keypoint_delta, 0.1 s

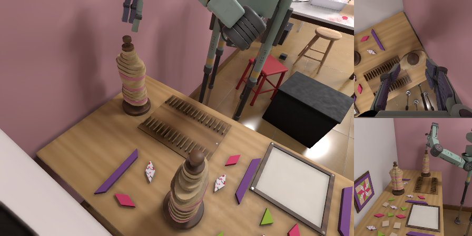R -139 298 682, -30 95 -13, -44 -2 90, 60. Base. Camera 695, 4 76 65, 100 -6 0

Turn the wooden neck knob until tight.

R537493516481492491481491491
